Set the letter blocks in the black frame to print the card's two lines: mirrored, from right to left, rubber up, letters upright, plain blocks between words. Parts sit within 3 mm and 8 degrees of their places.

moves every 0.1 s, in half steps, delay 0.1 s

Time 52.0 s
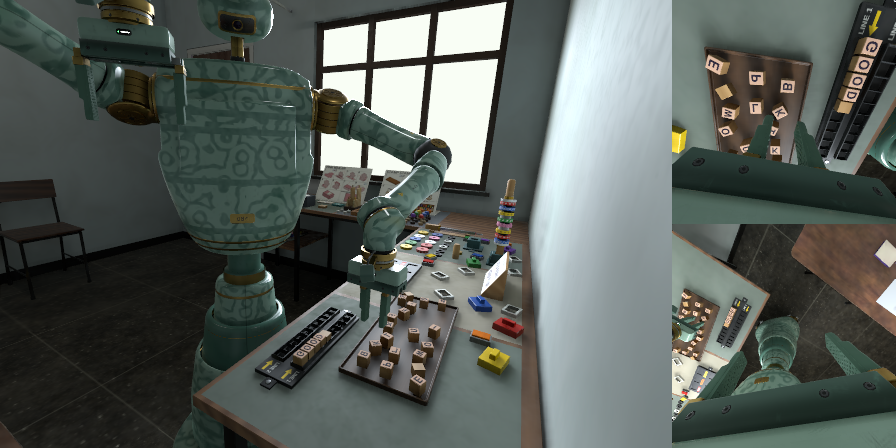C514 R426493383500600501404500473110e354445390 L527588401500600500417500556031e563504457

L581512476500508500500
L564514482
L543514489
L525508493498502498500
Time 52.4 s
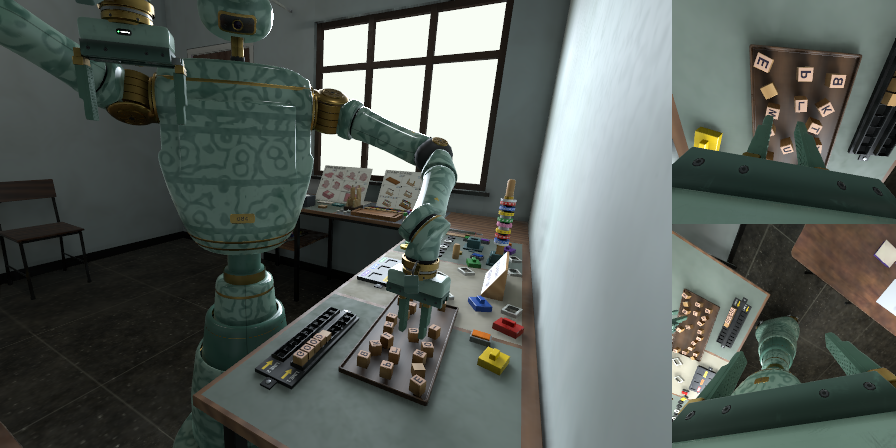C514 R426493383500600501404500473110e354445390 L545590395500600501420499560031e564504458

L509504496
L502500500
L498500500500500500500
hold
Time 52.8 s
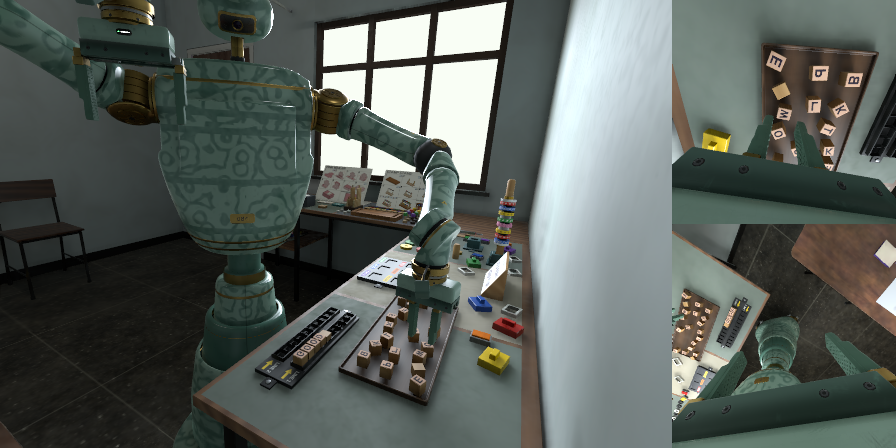C514 R426493383500600501404500473110e354445390 L548591394500600500421500561031e563504458

hold
L500514502500498500500
L500530502
L498542502500498500500
L500544502
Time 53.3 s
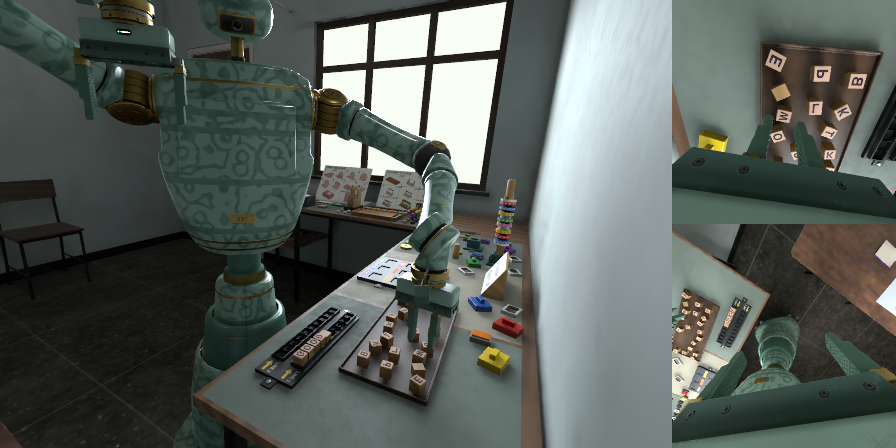C514 R426493383500600501404500473110e354445390 L548595394500600500420500560031e562506457

L500538500
L500528500
hold
L500502502
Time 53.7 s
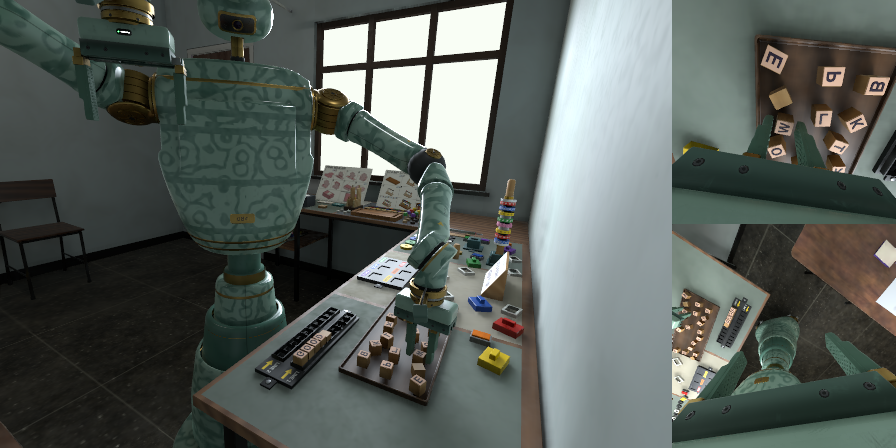C514 R426493383500600501404500473110e354445390 L548603394500600500420500560031e559510456

hold
L500500500500500500482
hold
hold
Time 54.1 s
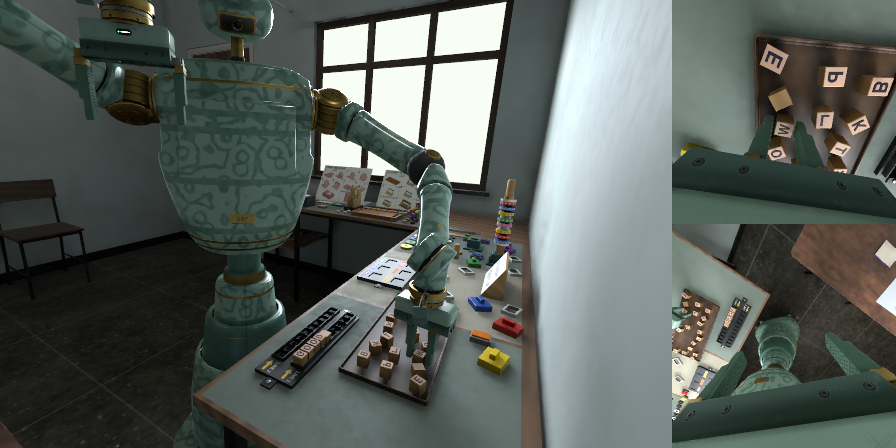C514 R426493383500600501404500473110e354445390 L548604394500600500420500560021e559511456

hold
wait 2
L498468502
L495436503
L476432511500498500500e525460513
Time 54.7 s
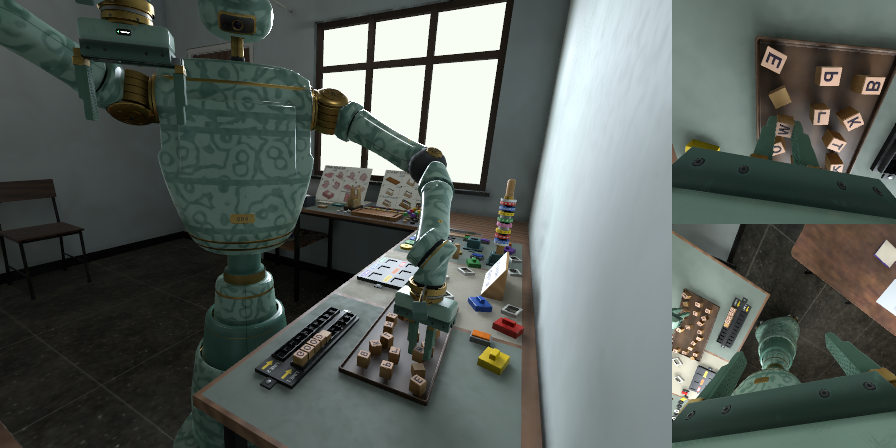C514 R426493383500600501404500473110e354445390 L548599394500600500420500560021e560510456

L451446521
L427466532502496500500
L410484538502494500500
L403494541500492500500
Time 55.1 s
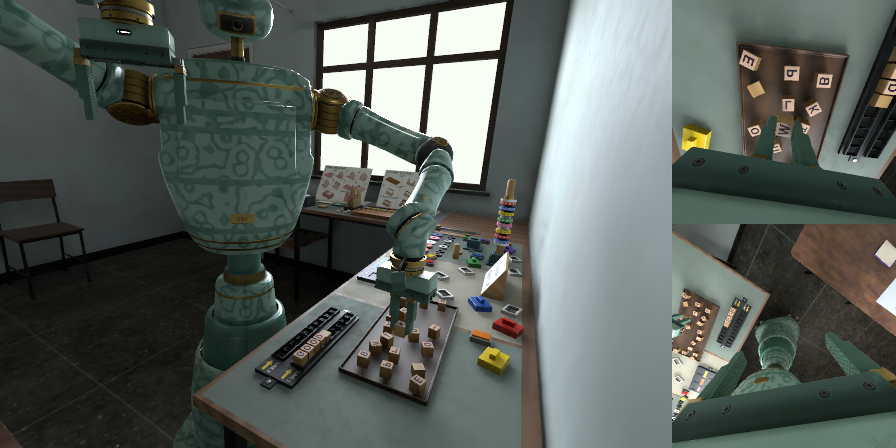C514 R426493383500600501404500473110e354445390 L536589399500600500418500558021e564503459

L403498543500492500500
L403500543500492500500
L404506541500494502500
L417516534500494502500
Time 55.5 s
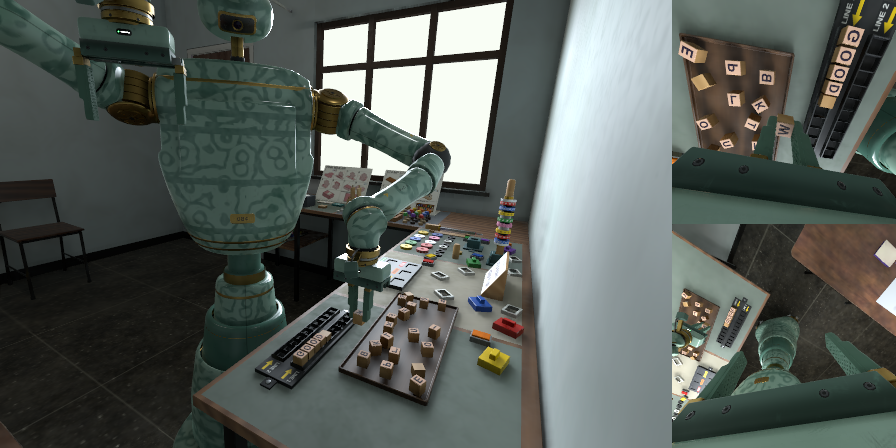C514 R426493383500600501404500473110e354445390 L515589409501600499415501553021e563506458

L435524528502494500500
L457522519
L476516511
L489508504
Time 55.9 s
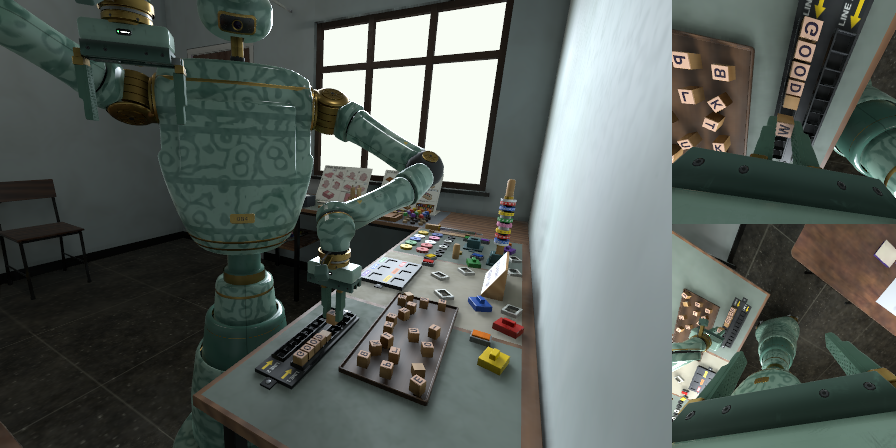C514 R426493383500600501404500473110e354445390 L503594414501600501414500550021e558511454

hold
hold
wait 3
L500506502
L500514502
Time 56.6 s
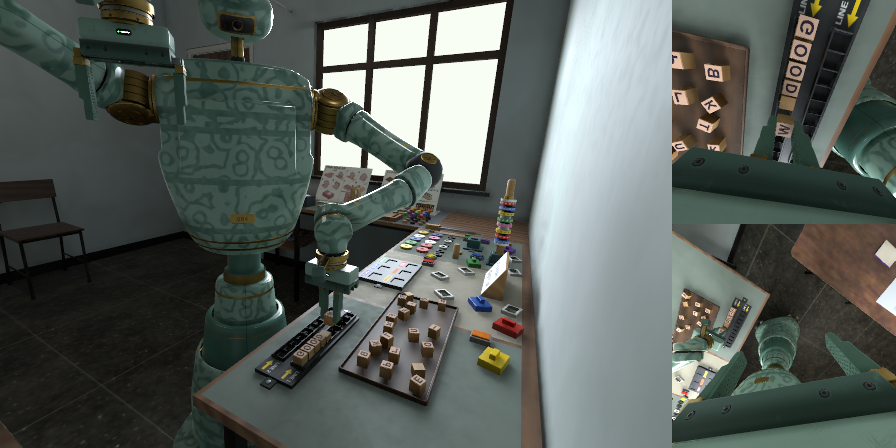C514 R426493383500600501404500473110e354445390 L502594414500600500414500550021e557512454

L500522502
L500528500
L500524500
L500516500
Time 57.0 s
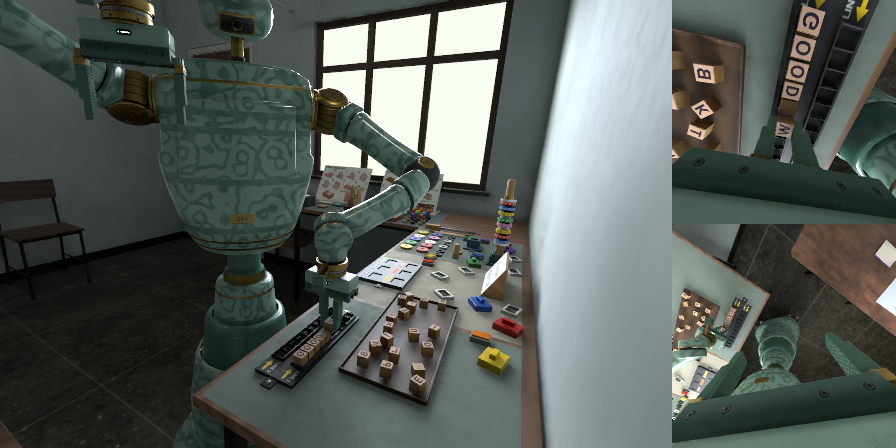C514 R426493383500600501404500473110e354445390 L502600415500600501414500550021e556515454

L500514500
L500514500
hold
hold
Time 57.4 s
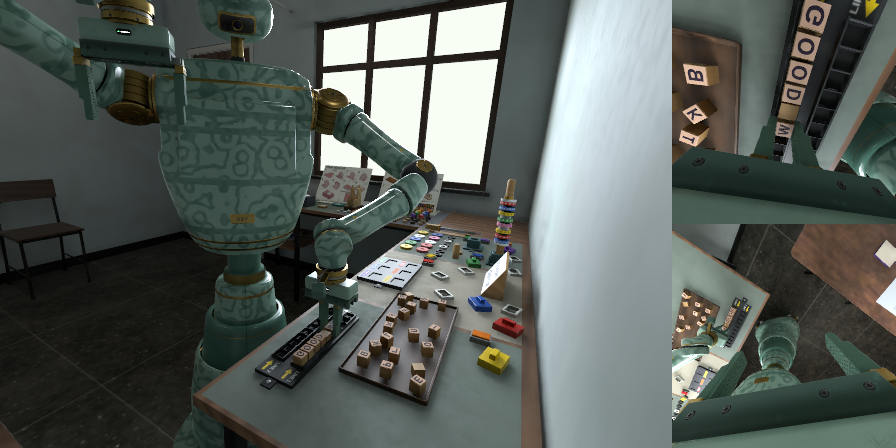C514 R426493383500600500404500473110e354445390 L502603415500600501414500550021e555516454

L500502502500500500510
hold
hold
hold
L500496500
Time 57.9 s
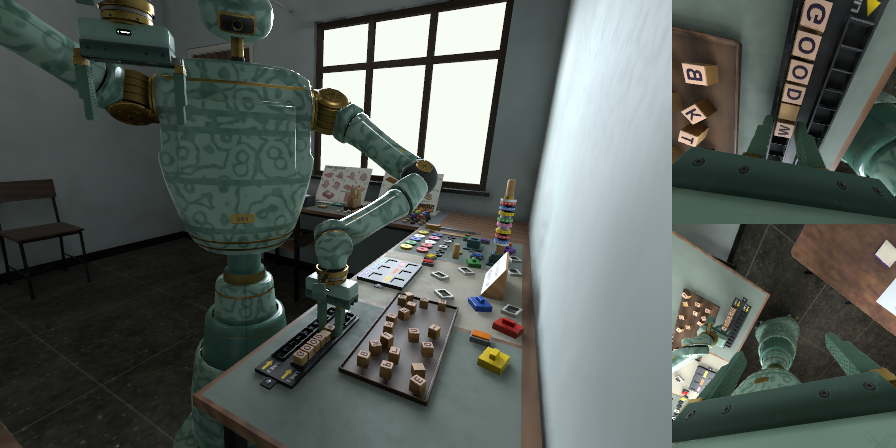C514 R426493383500600501404500473110e354445390 L502603415500600501414500550031e555517454

L500474500
L504452499498498500500
L527448494500494500500
L557454488500488500500
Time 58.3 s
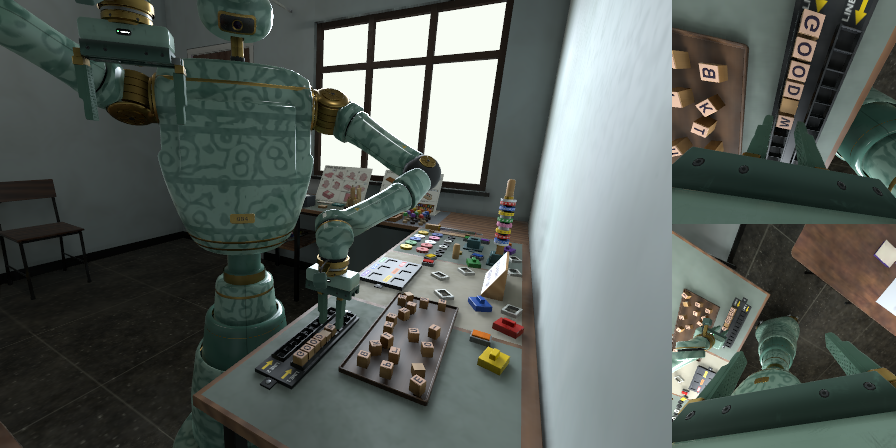C514 R426493383500600501404500473110e354445390 L503596414500600500413500549031e557514455

L582462480500480500500
L598470479500474500500
L604478478500472500500
L608484477500472500500
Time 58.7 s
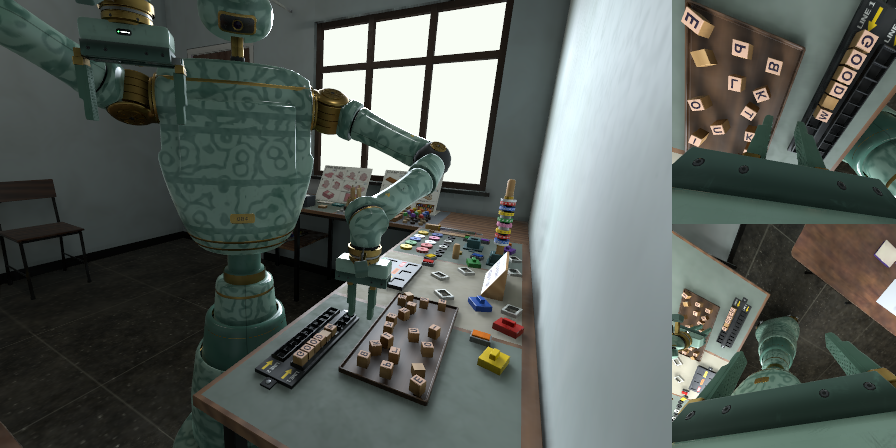C514 R426493383500600501404500473110e354445390 L522589410500600500406500535031e564506461

L607494475500470500500
L604504478500472500500
L592512480500476500500
L574516484500480498500
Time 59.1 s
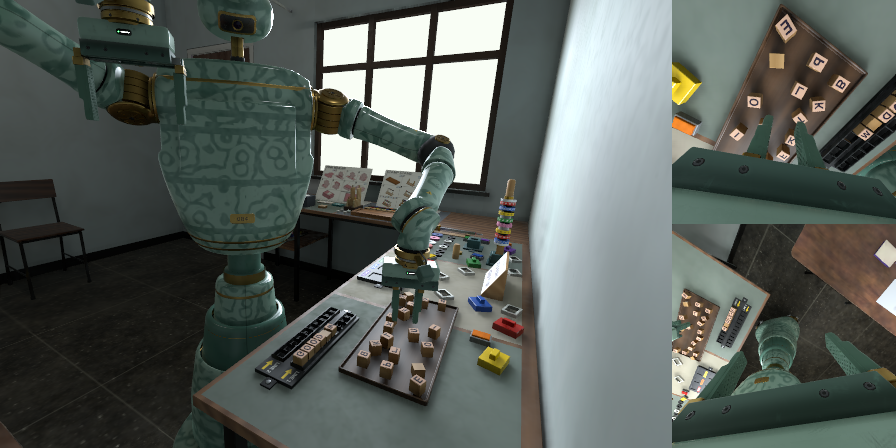C514 R426493383500600501404500473110e354445390 L544588404499600500401499515031e568502466

L551514489500486498500e499498494
L531510493500492498500
L516504497
hold
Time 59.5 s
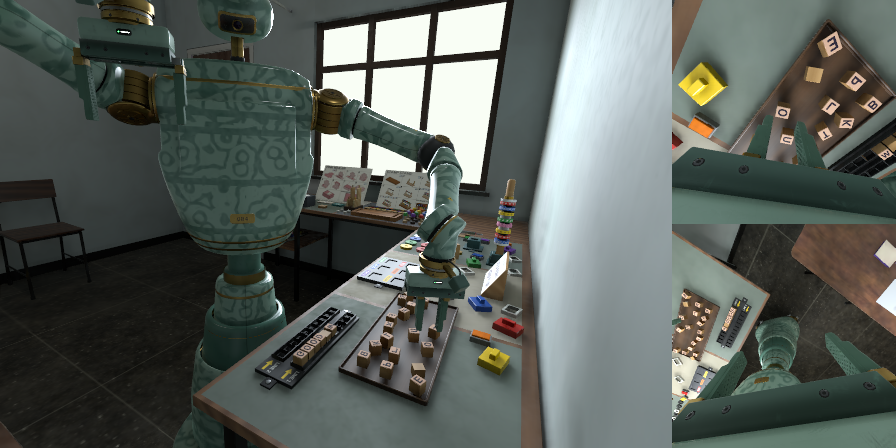C514 R426493383500600501404500473110e354445390 L555591402500600500400500506031e567502465

hold
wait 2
L500516500
L500532500500498500500
L498542500
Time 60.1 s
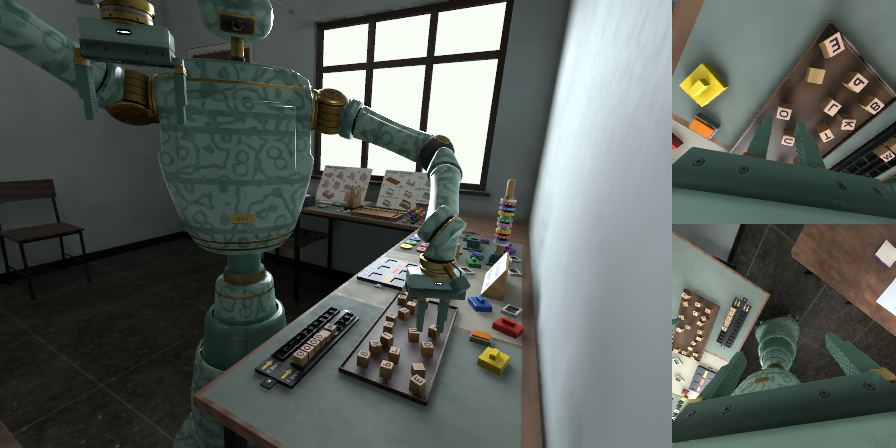C514 R426493383500600501404500473110e354445390 L555593402500600500400500505031e567502465

L500544500
L500538500
L500526500498500500500
L498514500
